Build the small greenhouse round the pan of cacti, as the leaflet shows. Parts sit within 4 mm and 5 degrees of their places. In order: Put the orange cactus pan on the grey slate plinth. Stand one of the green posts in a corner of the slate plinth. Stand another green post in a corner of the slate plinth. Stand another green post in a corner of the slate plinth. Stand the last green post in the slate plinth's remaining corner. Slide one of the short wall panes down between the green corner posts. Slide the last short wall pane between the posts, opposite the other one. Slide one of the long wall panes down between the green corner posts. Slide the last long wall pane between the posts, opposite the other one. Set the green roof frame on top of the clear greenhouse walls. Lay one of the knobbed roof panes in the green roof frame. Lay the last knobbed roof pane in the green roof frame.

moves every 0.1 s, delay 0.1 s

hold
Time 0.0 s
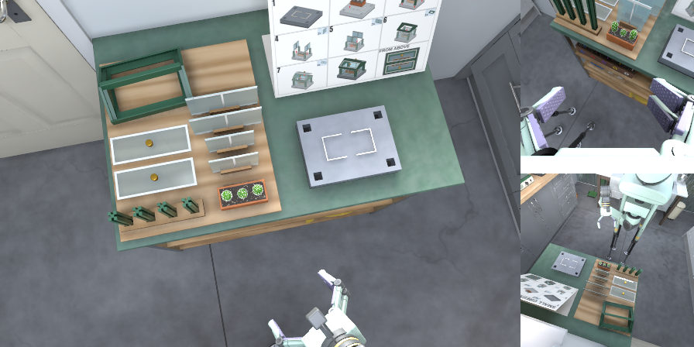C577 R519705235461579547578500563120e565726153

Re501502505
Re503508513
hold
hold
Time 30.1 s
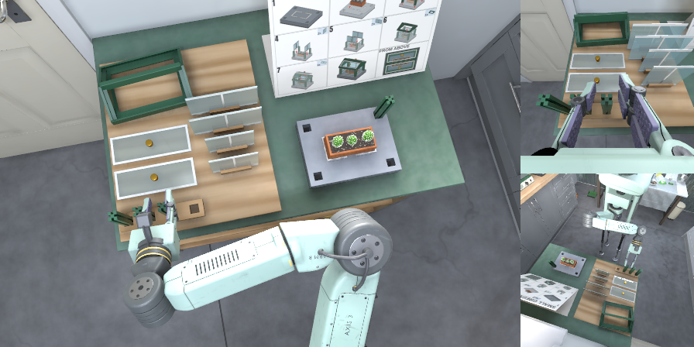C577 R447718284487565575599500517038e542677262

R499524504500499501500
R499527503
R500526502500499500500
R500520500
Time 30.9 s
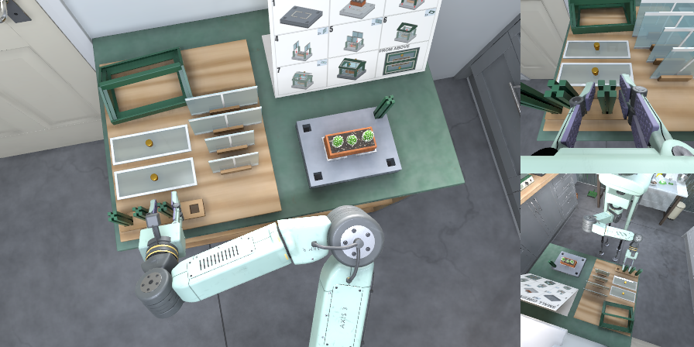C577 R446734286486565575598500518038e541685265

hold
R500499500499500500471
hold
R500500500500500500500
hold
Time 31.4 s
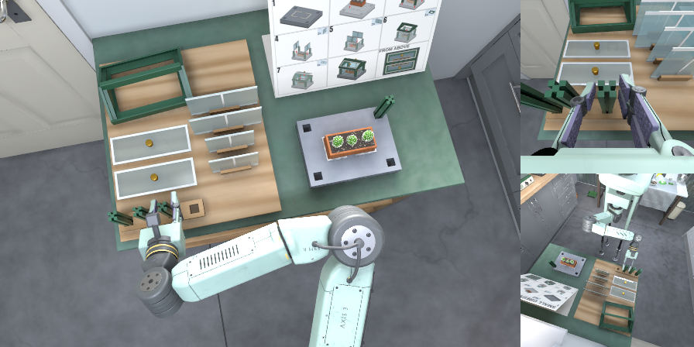C577 R446733286486566574598501518034e542685265

hold
hold
hold
hold
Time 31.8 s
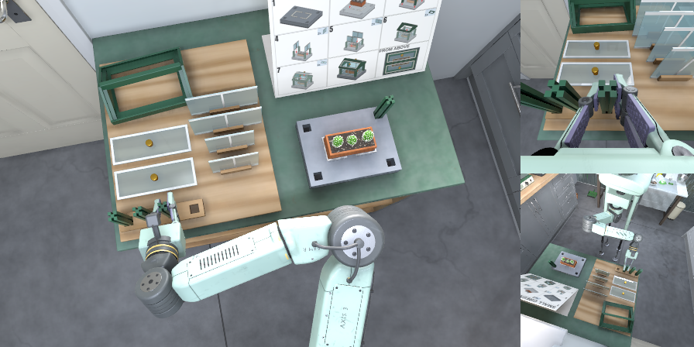C577 R446733286486565574598500518019e542685265

R500497500
R500492500
R501486501
R503482502
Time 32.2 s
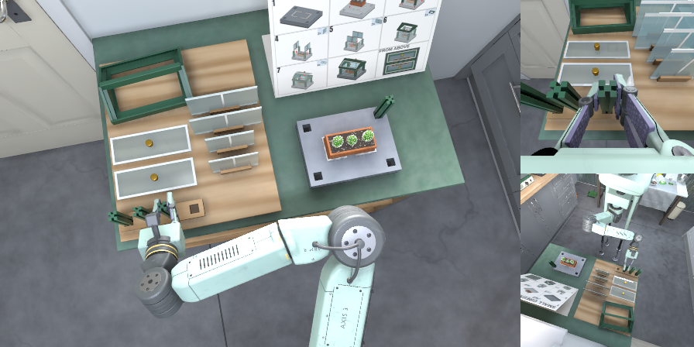C577 R446732286486565574598500518019e542684265

R509481506
R517479511501500499500
R525476516502500499500
R531473520502500499500
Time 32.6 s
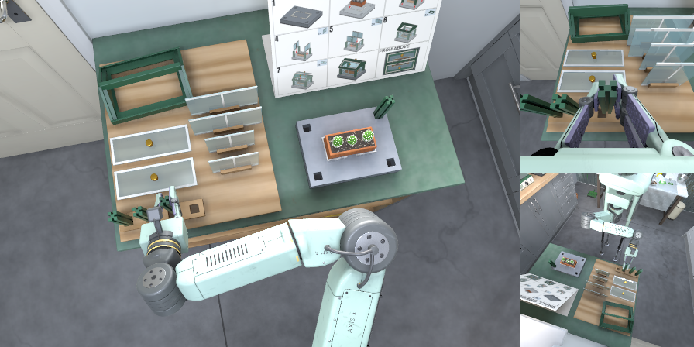C577 R450723289486565574598500518019e547681262

R536473523502500499500
R539474525502500499500
R540477525502500499500
R541480525502501498500
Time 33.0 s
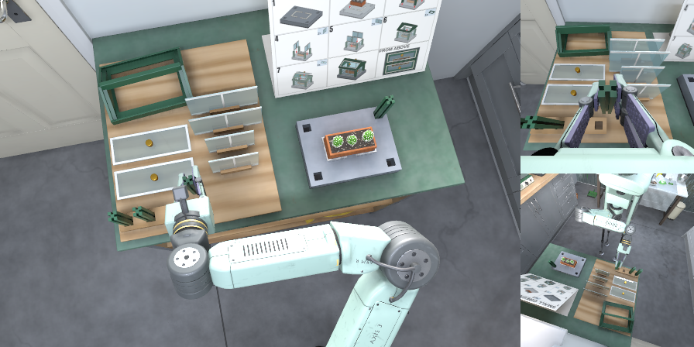C577 R466712298487563576598498519019e564680255

R542483527502501498500
R542486527502500499500
R543490528502500499500
R543495527502500498500
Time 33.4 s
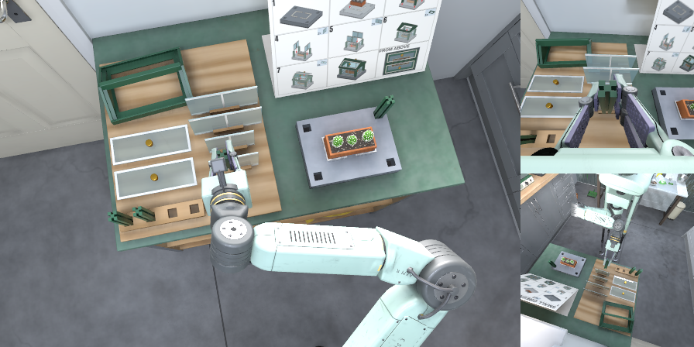C577 R484704310489562578598495518019e579683247

R544499528503500498500
R544504528503500499500
R543511527502501499500
R540518525502500499500
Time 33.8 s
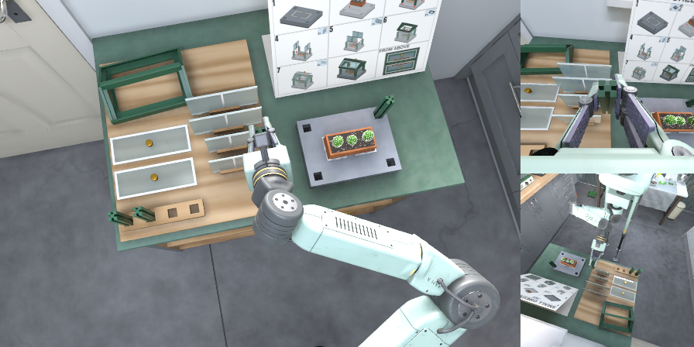C577 R504704322490559580598493518019e591690238

R539524525502500498500
R537529523
R531531519502500499500
R524530515
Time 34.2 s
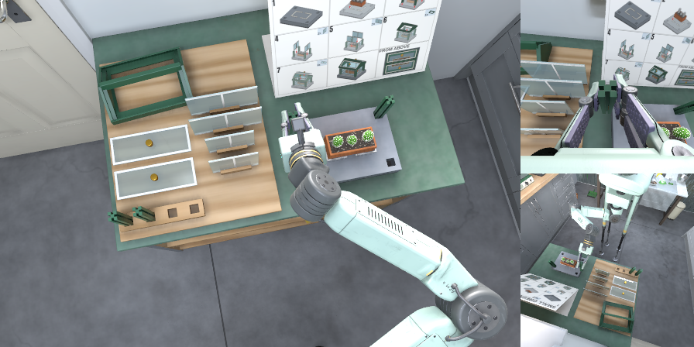C577 R521714332491558581598490518019e598700232

R517525510
R511517506
R506510503500500499500
hold
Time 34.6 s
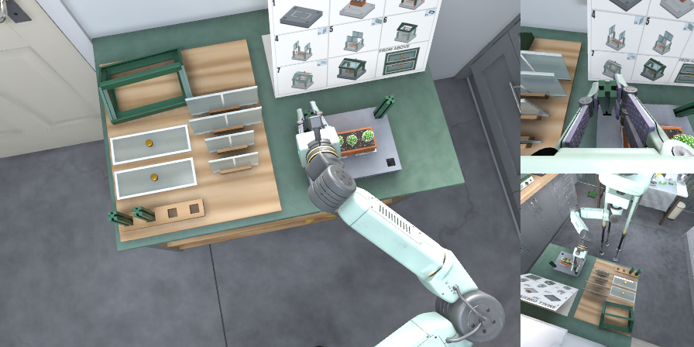C577 R529725337491557582598490518019e602708229

hold
hold
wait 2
R500501500
R500503500
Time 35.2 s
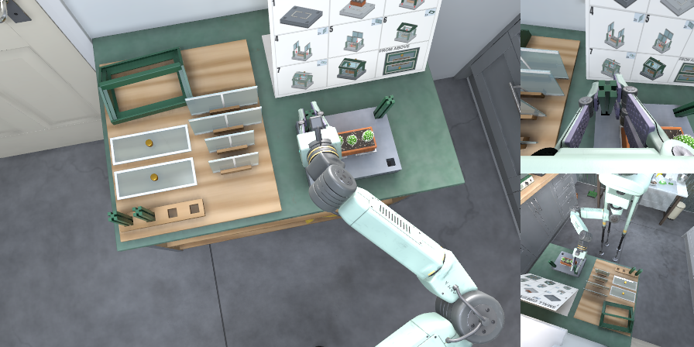C577 R530726338492557582598489518019e602709229

R499504500
R499504500
hold
R500501499
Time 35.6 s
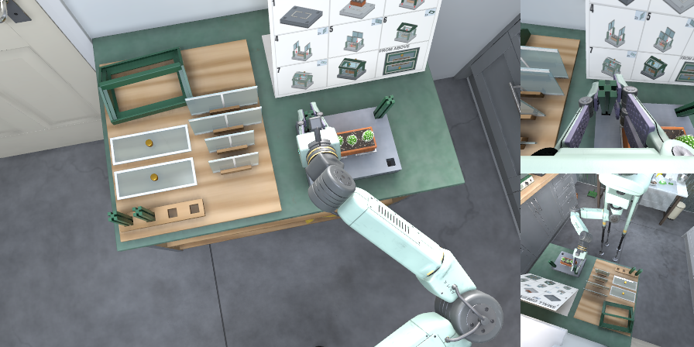C577 R530727338492557582598489518019e602710229

R499500497
R498501497
R500501500498501502500
R501501502495501503500
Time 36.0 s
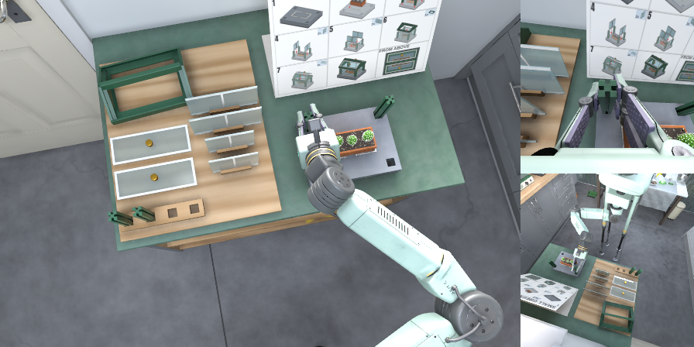C577 R529728337492556582598488518019e602710229

R502502503494501504500
R502502504495501504500
R502502504495500504500
R501502504496500504500
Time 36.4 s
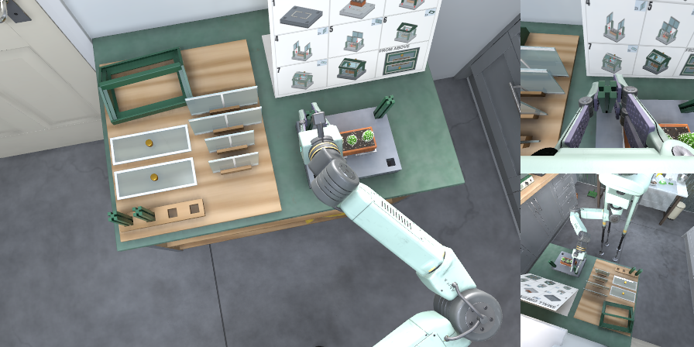C577 R531728338490562578598494517019e601709230

R501503503497500503500
R501504503498500502500
R501504502
R500505502
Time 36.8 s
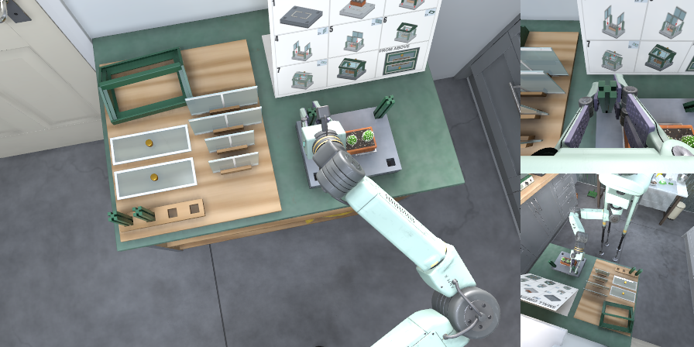C577 R531730340488565575598499517019e600710231

R500505501e500500500
R500505501
R500505500
R500506500
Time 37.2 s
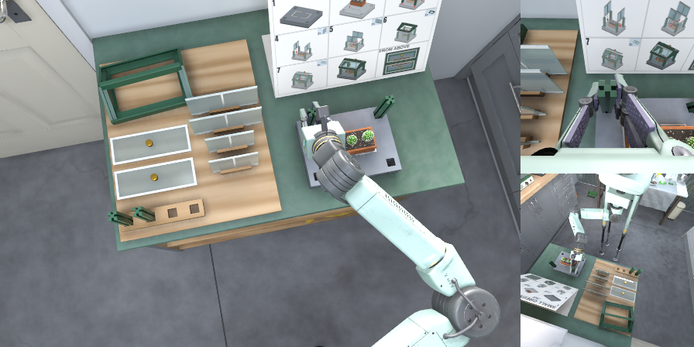C577 R531732340487565575598499517019e601710231

R500505500
R500505500
R500504500
R500502500
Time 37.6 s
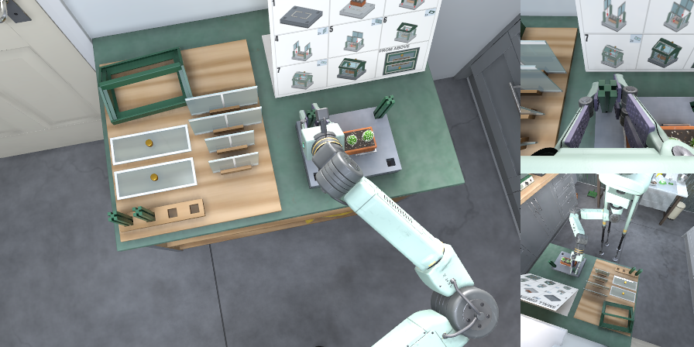C577 R531734340487565575598499517019e601712231

hold
hold
R500501501499500500516
hold
R500501500500500500500
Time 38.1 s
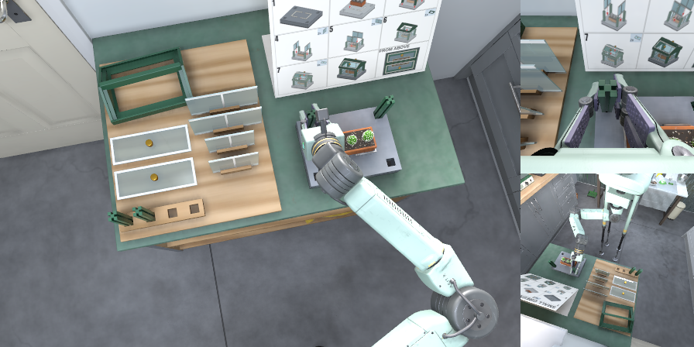C577 R531734340487565575598499517019e601712231

hold
hold
hold
hold
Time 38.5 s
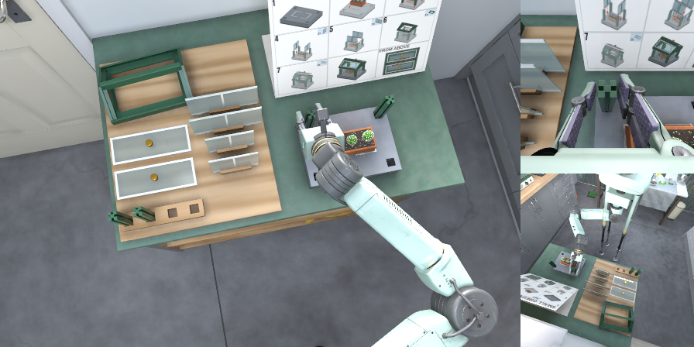C577 R531735340487565575598499517035e601712231

hold
hold
R500494500
R500486500
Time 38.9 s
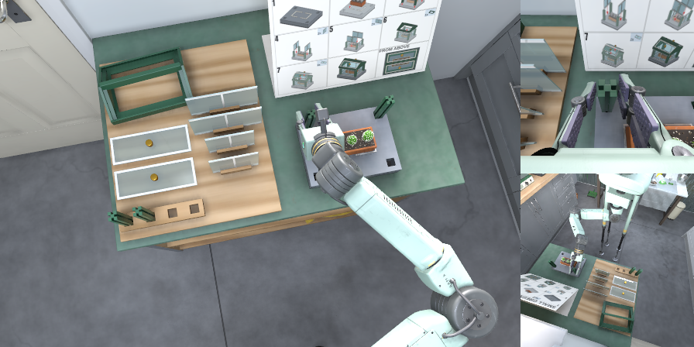C577 R531735340487565575598499517035e601712231

R500473500
R500463500
R500455500
R497452498
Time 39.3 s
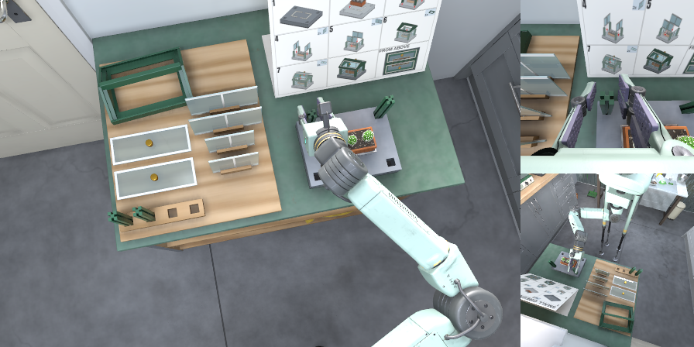C577 R531724340487565575598499517035e600706231

R489462493
R479476488
R467491481499500500500
R458501475
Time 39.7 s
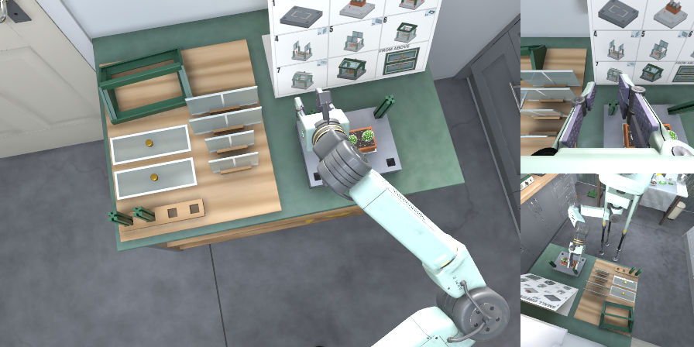C577 R527708337487565575598499517035e597696233

R454505472
R454505472499500500500
R454505472
R454505472499500500500
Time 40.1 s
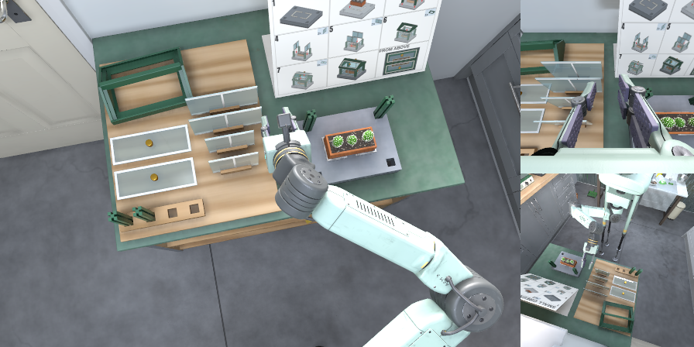C577 R507709326487566574599500517035e592691238

R453506472498500500500
R454505473
R454505472
R454505471499500500500
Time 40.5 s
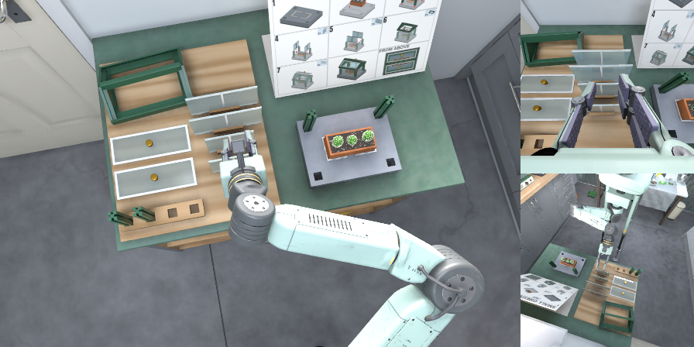C577 R487711314488568573599500517035e580685247

R454505472
R454505472499500500500e457502525
R453505471e453506525
R453506472498499500500
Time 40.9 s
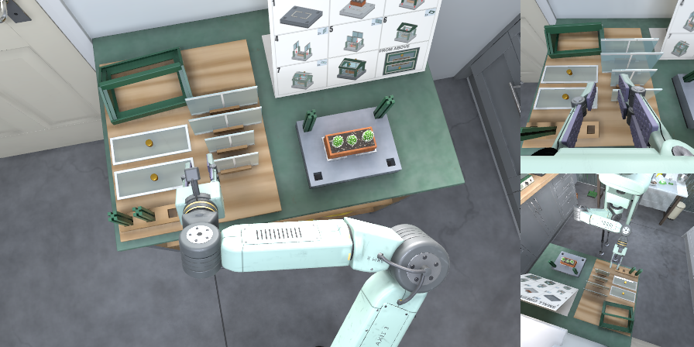C577 R466713301488568572599500517035e563681257

R453505472
R456505473499500500500
R459505475
R464504478499500500500
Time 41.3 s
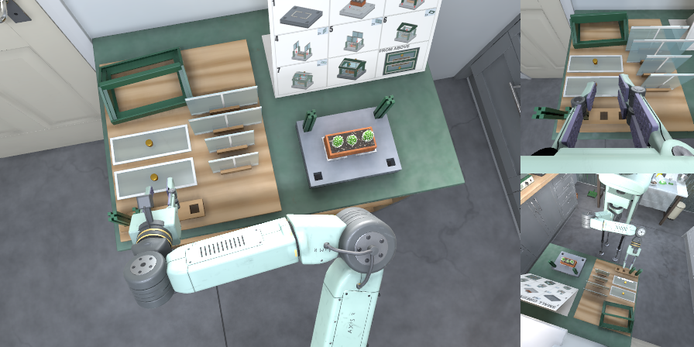C577 R445715289488570571599500517035e541679263

R475503484
R484502490
R493501496
hold
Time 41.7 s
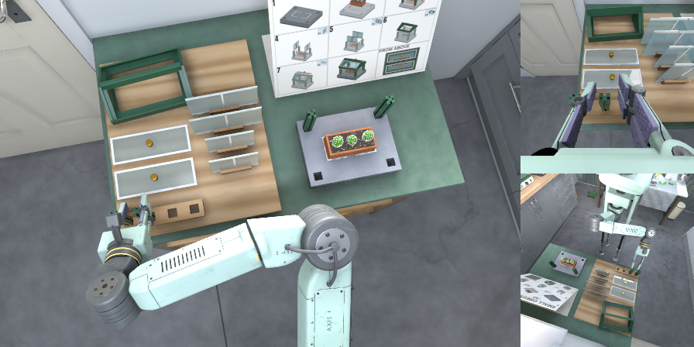C577 R433717282488570570599500517035e527677264

hold
R500504501500499501503
R500509502
R500518503
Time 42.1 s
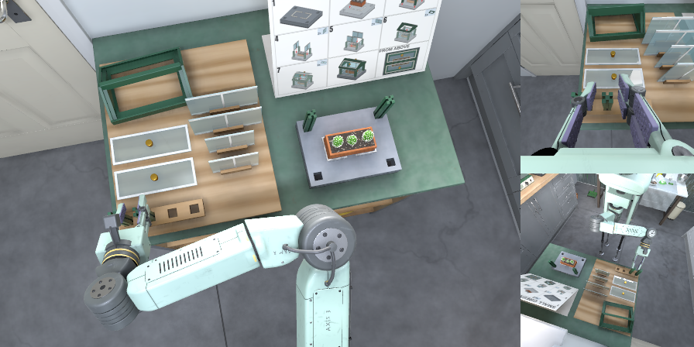C577 R433718282487570570599500517036e527678264

R500525504500499500500
R500527503
R500525502
R499520501
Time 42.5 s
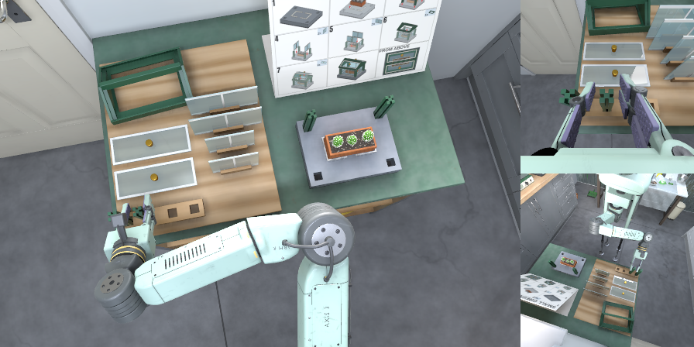C577 R433727283487570570598500518038e528682266

R500513500
R500506500
hold
R500500500
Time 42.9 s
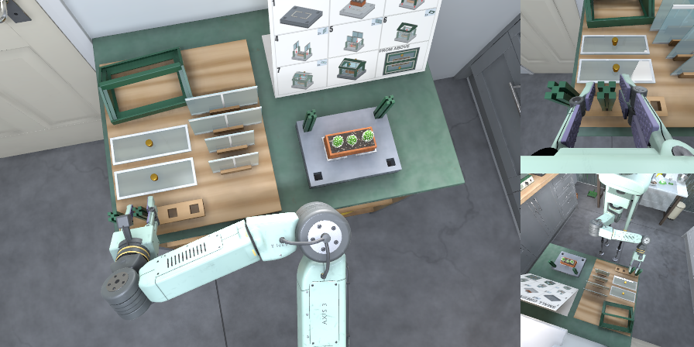C577 R433733283487570570598501518038e527685267

hold
hold
R500500500500500500472
hold
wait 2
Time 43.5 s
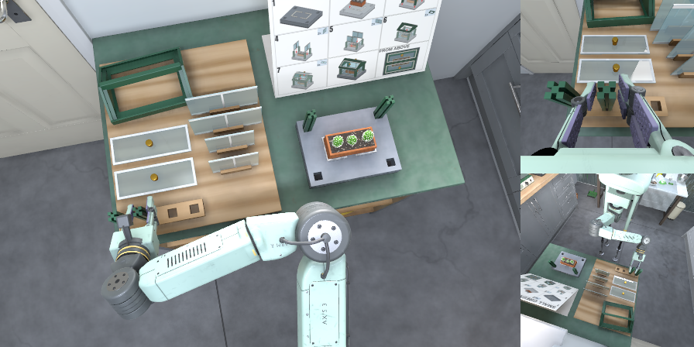C577 R433733283487570570598501518031e527685267

hold
hold
hold
hold
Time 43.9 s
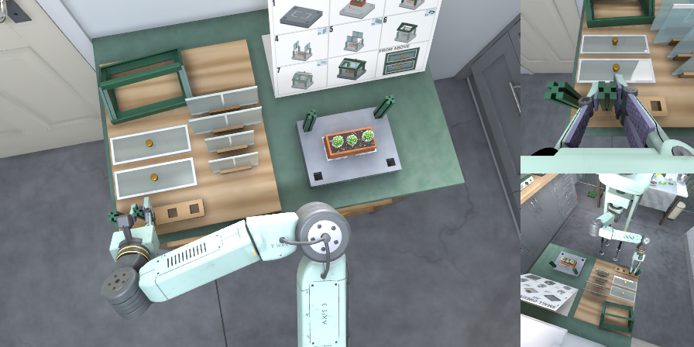C577 R433733283487570570598501518019e527685267

R500496500
R500491500
R502483500
R506476501
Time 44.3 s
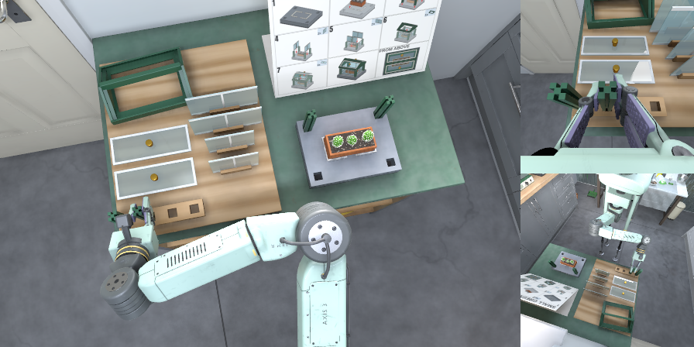C577 R433732283486570570598501518019e527684267

R515476503
R527484506
R538493509501500501500
R546498511
